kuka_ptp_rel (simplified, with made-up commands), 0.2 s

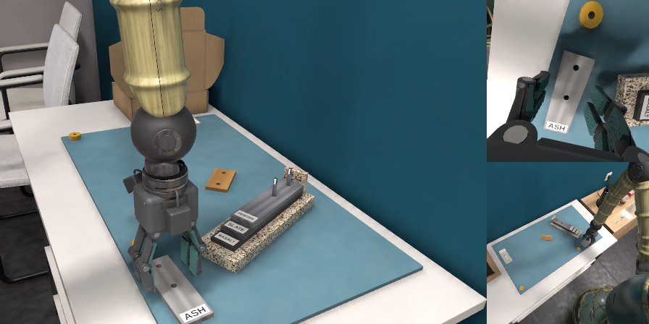R joints 149 17 -28 140 17 -5 71, 409 -440 45, 0 -1 -100, 86 -51 0, 67. Torso joints 599. Base. Camera -57 -766 515, 82 37 -45, 43 -90 5

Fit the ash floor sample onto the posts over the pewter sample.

PTP_REL {A1 -1.50, A2 1.16, A3 0.73, A4 -0.31, A5 0.13, A6 1.62, A7 -0.14}
